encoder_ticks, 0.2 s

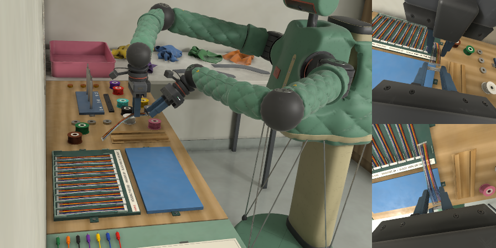R joints 102 13 -100 88 -78 83 -107, 783 137 946, 0 -1 -100, 0 -100 1, 26. L joints 95 47 -99 131 38 -83 91, 727 135 944, 76 3 -64, 3 -100 -1, 32. Torso joints 559. Base. Camera 1076 1688 1545, -28 -89 -37, -96 26 9
3209,2198,909,3051,1156,2996,831,26,3130,2585,923,3537,2485,1106,3087,32,559,0,0,2048

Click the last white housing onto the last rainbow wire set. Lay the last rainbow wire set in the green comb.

3209,2198,909,3051,1156,2995,831,0,3128,2570,925,3525,2487,1084,3103,22,559,0,0,2048
